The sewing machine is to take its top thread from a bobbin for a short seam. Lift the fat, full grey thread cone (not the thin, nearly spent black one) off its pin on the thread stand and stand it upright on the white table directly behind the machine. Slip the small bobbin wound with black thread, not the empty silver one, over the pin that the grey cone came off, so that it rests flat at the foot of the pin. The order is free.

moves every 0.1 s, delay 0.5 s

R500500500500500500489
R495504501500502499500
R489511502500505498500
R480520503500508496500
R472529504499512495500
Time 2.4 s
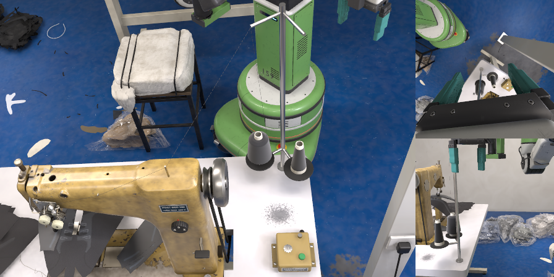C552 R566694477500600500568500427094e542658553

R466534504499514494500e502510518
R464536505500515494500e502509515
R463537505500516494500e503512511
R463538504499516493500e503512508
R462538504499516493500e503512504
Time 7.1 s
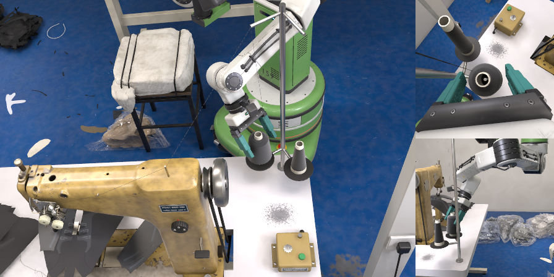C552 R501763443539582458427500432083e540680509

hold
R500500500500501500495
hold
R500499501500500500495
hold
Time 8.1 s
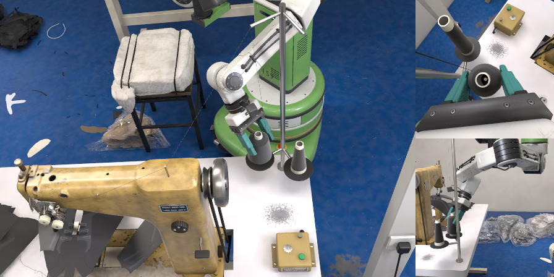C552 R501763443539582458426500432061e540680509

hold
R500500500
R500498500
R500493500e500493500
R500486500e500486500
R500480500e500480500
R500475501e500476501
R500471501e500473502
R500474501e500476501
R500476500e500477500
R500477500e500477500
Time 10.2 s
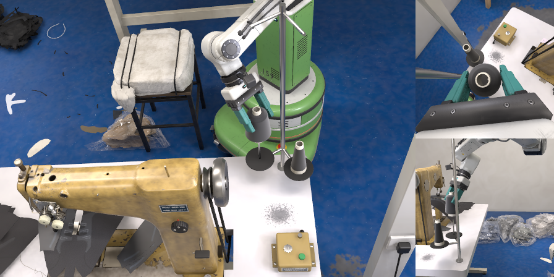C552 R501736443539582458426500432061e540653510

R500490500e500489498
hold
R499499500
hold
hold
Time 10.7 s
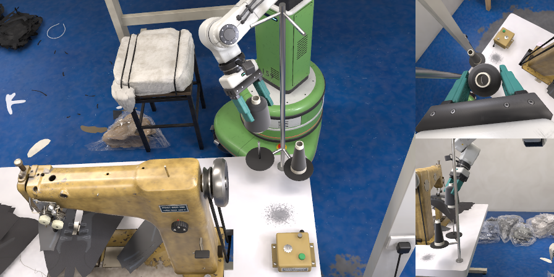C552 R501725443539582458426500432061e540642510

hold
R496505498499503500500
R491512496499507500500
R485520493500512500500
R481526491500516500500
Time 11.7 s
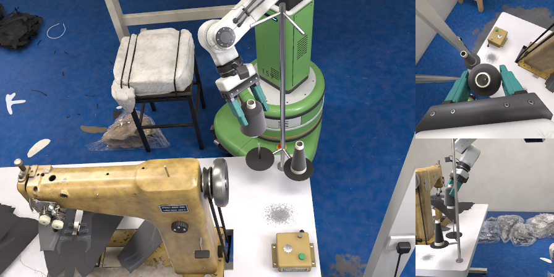C552 R496730440533582453419500442061e539643507

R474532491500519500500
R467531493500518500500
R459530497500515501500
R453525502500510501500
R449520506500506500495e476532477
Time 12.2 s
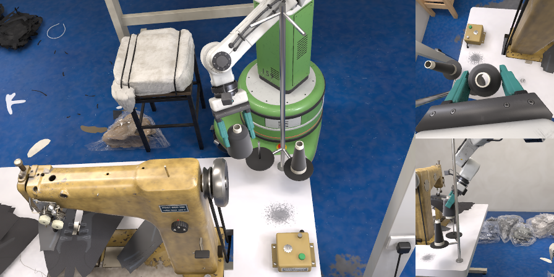C552 R485747434516582445404500473061e537653501

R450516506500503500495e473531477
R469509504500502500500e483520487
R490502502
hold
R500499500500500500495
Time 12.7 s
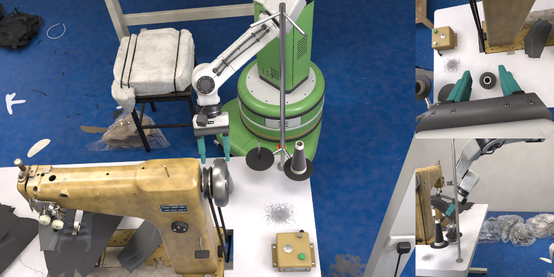C552 R465762432501582442400500498056e529665491

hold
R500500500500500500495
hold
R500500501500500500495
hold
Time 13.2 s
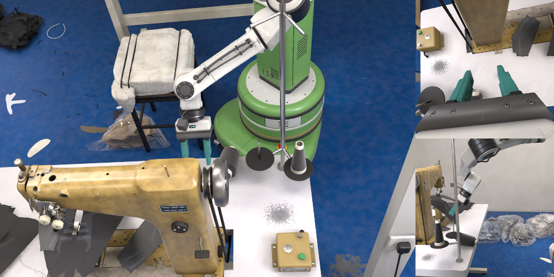C552 R454765433500582442400500501047e523673485

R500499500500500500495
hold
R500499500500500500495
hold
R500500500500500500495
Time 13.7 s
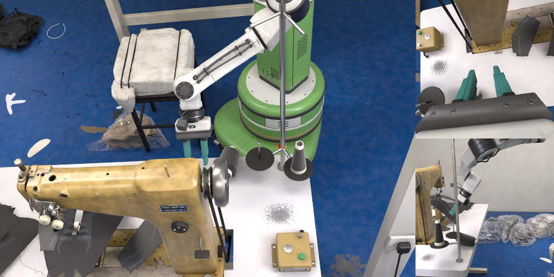C552 R454765433500582443400500501036e523673485

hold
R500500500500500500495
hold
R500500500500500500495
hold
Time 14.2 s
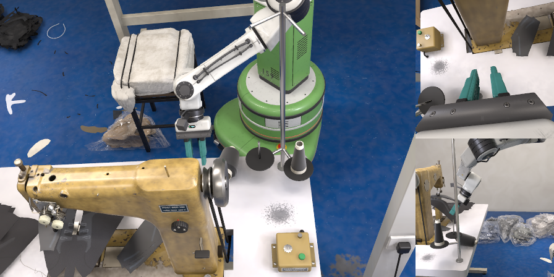C552 R454765433500582443400500501022e523673485

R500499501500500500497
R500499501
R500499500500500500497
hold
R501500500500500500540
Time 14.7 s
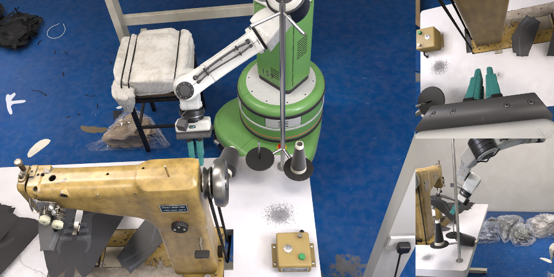C552 R454765433500582443400500501011e522673485

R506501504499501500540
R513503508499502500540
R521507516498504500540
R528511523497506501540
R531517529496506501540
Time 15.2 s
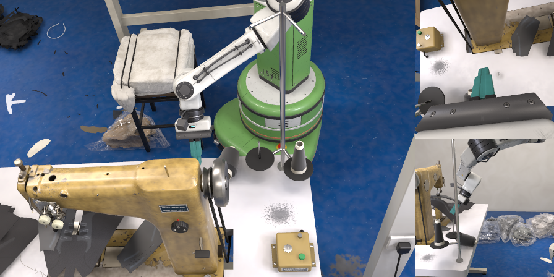C552 R454765433499582443400500501000e523673485

R529522533497506501540e526510541
R523527535497506501540e520518541
R520530535497505500540e516521540
R514531535498504500540e511524538
R511530533499503500540
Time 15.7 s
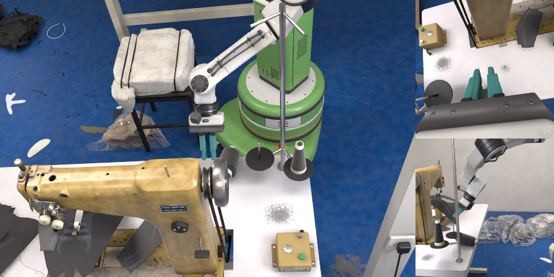C552 R464769440495580440400500508020e529672493

R508525526499502500533
R505518519
R503510510
R502504504
hold
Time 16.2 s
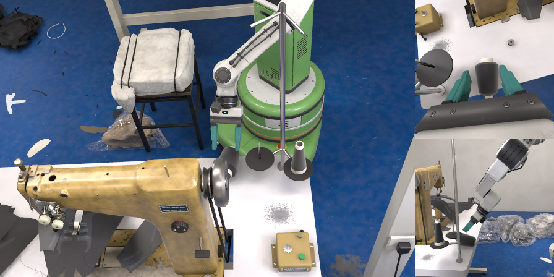C552 R474784458489577437401500516065e539681514

hold
R498507493500501500500
R496515486500503500500
R494522481500504500500
R495523480500503500500
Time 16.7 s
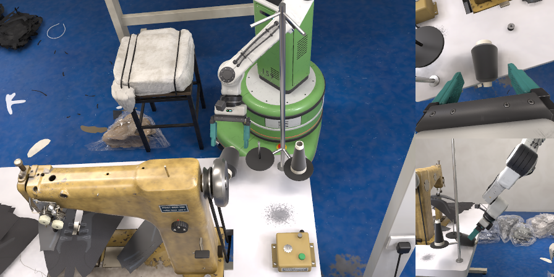C552 R475791465489576436402500518094e540687523

R495520483
R496515488
R498508494
hold
hold
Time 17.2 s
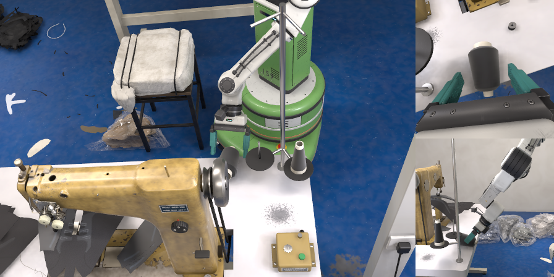C552 R474797459486576437402500522094e537690518

R500499500500500500494
hold
hold
R500500500500500500494
R500500500500500500494
R500500500500500500494
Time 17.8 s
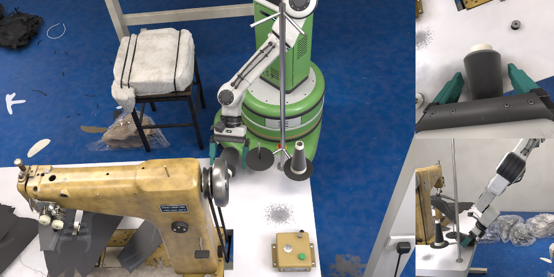C552 R473803455486576437402500522094e533694513

R500500500500500500494
R500500500500500500494
R500499500500500500494
R500499500500500500494
R500500500500500500494
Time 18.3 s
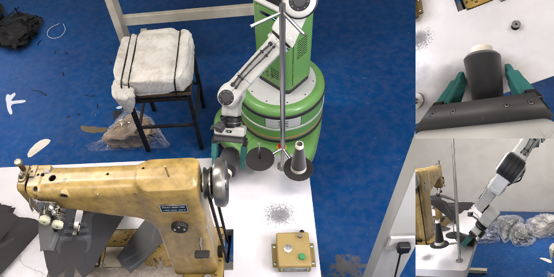C552 R473803455486576437402500522078e533694513

R500500500500500500494
hold
R500500500500500500494
hold
hold
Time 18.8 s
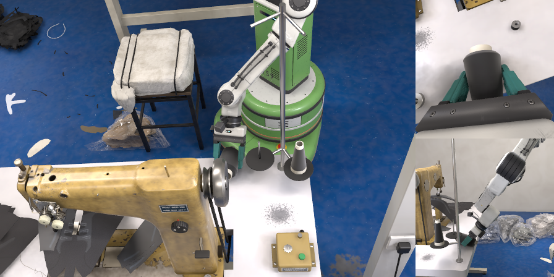C552 R473803455486576437402500522068e533694513

R500490501e504494502
R497479500e507486499
R486470498502497503500e504483491
R472469496505494506500e497486481
R459474493508492508500e489494475
R451481492509490509500
R449485492510489511500
R453487493510488511500
R462490494510488511500
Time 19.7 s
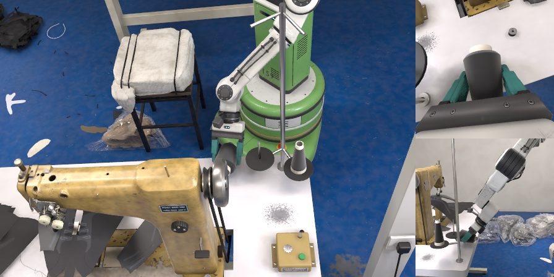C552 R471796455485577438402498521067e534690512

R469494495510488511500
R478497496510488512500e492511498
R484500497510488512500
R488501498510488512500
R489501498510489511500
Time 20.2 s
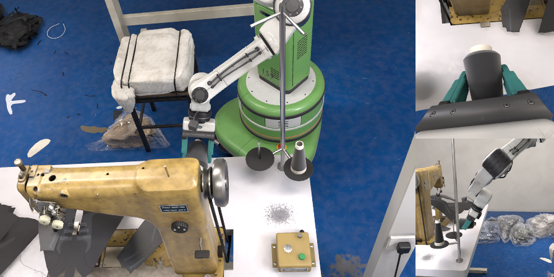C552 R448785450482583447402479501067e526691499

R489501498510489511500
R489501498510488511500
R489501498510488511500
R488501498510488511500
R489501498510488511500e496512507
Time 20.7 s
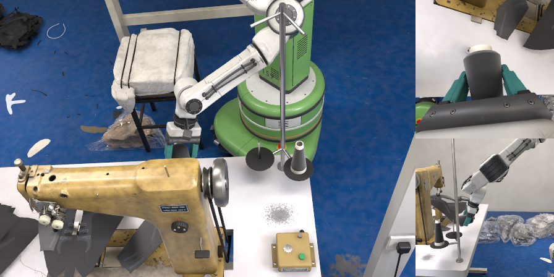C552 R436785448475587458411462474067e522696496

R489501498510488511500
R489501498510488511500
R488501497510488512500
R488501497510488512500
R488501497510488511500
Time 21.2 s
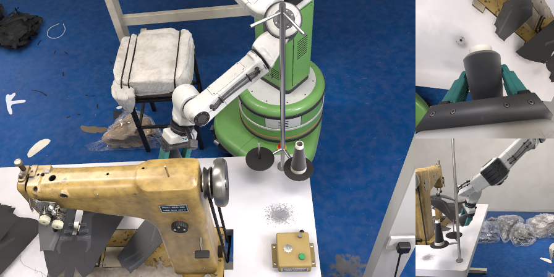C552 R430785446465588467428452449067e520700497

R488500498510488511500
R488500497510488511500
R489500497510488511500
R489500497510488511500
R489500497510488511500
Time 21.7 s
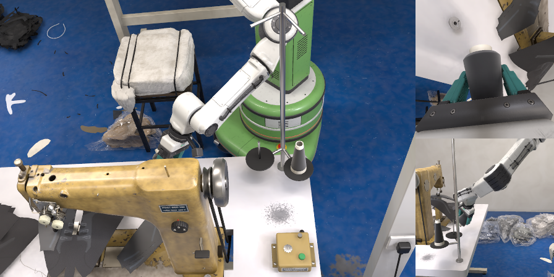C552 R424786445453584473453451427067e517706501

R488500497510488511500
R488500497510488511500
R489500497510488511500
R489500496510488511500
R488500496510488512500
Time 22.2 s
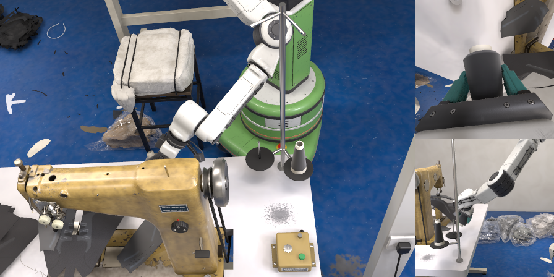C552 R418787443442578477480458411067e514713505

R489500496510488512500
R489500496510488511500
R489500496509489510500
R490500497509489510500
R493499498507491508500
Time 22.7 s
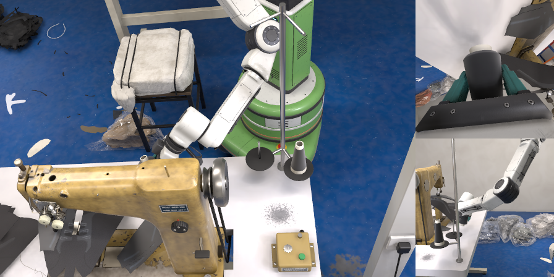C552 R412787441432569476507474404067e508722511

R496499498505494505500
R498500499
hold
hold
hold
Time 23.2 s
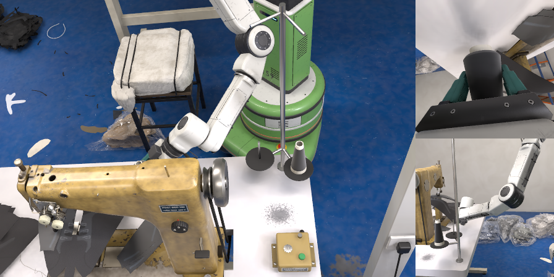C552 R406788439424559472531494405067e501730517

R499508500
R498517500
R498520500
R500516500
R501509500
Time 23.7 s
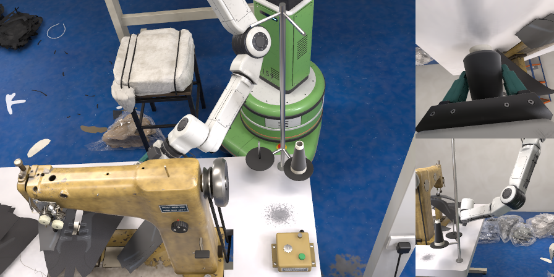C552 R405788438423556470536500407067e499732519

hold
hold
hold
hold
R500500500500500500519
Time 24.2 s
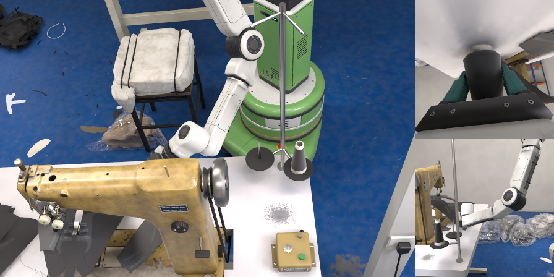C552 R405795438423556471536500407067e494735520

hold
hold
hold
hold
hold
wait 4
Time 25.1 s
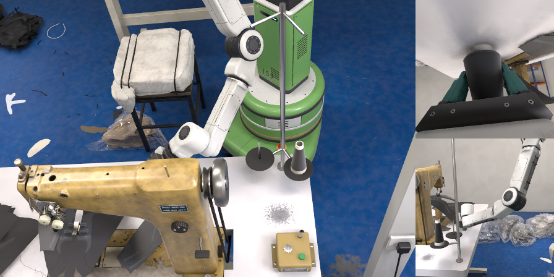C552 R405796438423557470536500407073e493735520

R508493503
R517486506e520493507
R530479510e531488511
R535475512499502499460
R532479509497506495460
R523488505494510491460
R514496501492512488500
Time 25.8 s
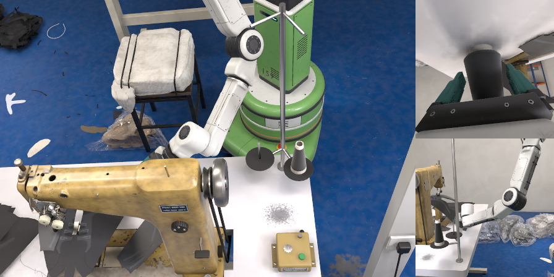C552 R406795438423556470536500407086e494735521

R509500499491512487460
R506502498491512487465
R506502497491512488500
R507502497492512488500
R507502497492512487500
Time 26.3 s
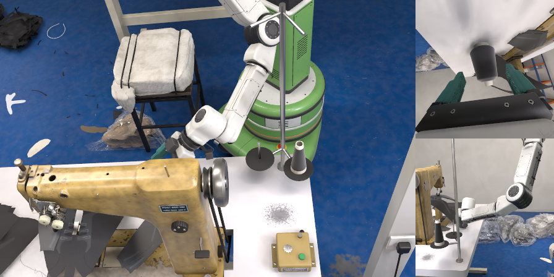C552 R420785443425561473529493404081e509727524

R507502497491512487500e506480476
R507502497491512487500
R507502497492512487500
R507502497492512487500
R507502496491512487500
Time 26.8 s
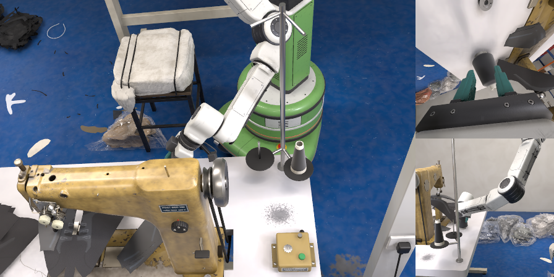C552 R424786442435573478504475403037e515718514

R507501496491512487500
R507501496492512487500
R507501496492512487500
R507501497491513488500
R507501497491513488500
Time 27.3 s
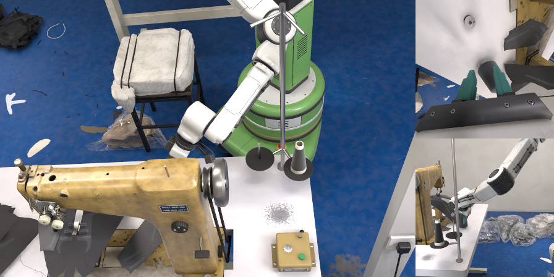C552 R428787441450584479476463410037e517709503

R507501496491512487500
R507501495492511487500
R507500495492512487500
R507500495491512487500
R507500496491512487500
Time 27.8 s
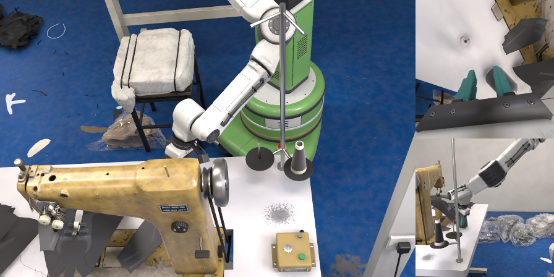C552 R432788439465590475448459425037e516701494

R507500496492512487500
R507500495492512487500
R506501495491512487500
R507503495491512487500
R507505494491512487500
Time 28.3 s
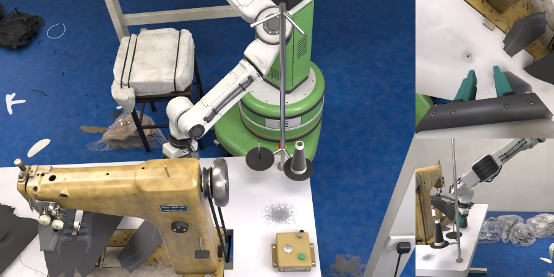C552 R436789436481593468424465445037e513695487

R508508494491512487500
R508512495491512488500
R507514494492511488500
R506515495493510489500
R504517497495507492500
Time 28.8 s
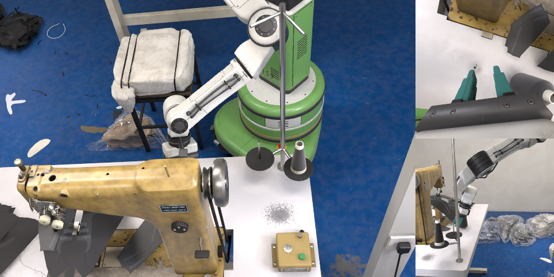C552 R439789434494590457408478468037e509691481

R503518499
R501512500
R500504500
hold
R500500500
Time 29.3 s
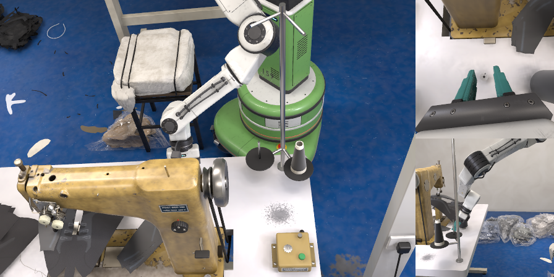C552 R443796431503583445401497490037e503692477

hold
R500502499
R501507498
R501510498
R501510499
R500507500
R500503500
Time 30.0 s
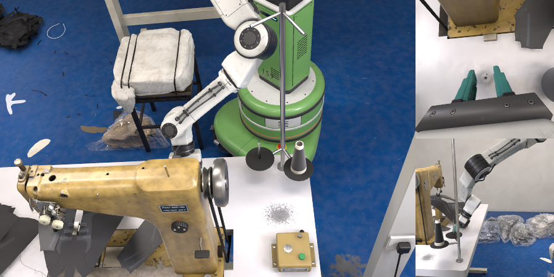C552 R444801431504582443400500492037e501696478

hold
R500500500
R500500500500501500463
hold
hold
